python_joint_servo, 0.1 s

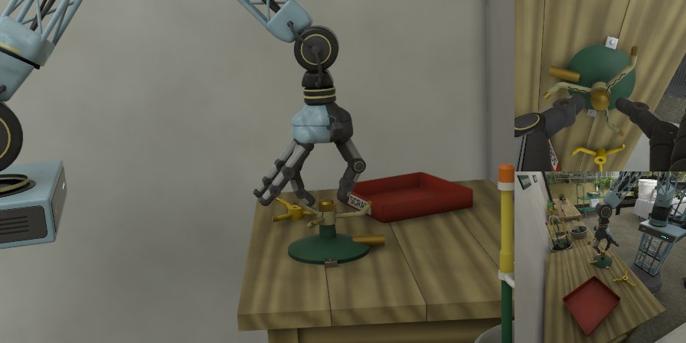R joints -12 31 -21 109 16 43 163, 677 -54 116, 0 0 -100, -100 4 0, 43, tips 0 -34 176, 30 123 159, 0 32 178, -30 124 158. Torso joints 474. Camera 309 -1335 466, 18 96 -22, 98 -20 -8
arm.servo_j([-0.203, 0.534, -0.371, 1.909, 0.282, 0.746, 2.852])
arm.gripper.move(0.043)
arm.move_thumb(0.000, -0.034, 0.176)
arm.move_index(0.030, 0.123, 0.159)
arm.move_middle(0.000, 0.032, 0.178)
arm.move_ring(-0.030, 0.124, 0.158)
torso.move(0.474)

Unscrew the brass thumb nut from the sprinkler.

arm.servo_j([-0.243, 0.545, -0.422, 1.912, 0.324, 0.746, 2.876])
arm.gripper.move(0.044)
arm.move_thumb(0.000, -0.035, 0.176)
arm.move_index(0.030, 0.126, 0.156)
arm.move_ring(-0.030, 0.126, 0.156)
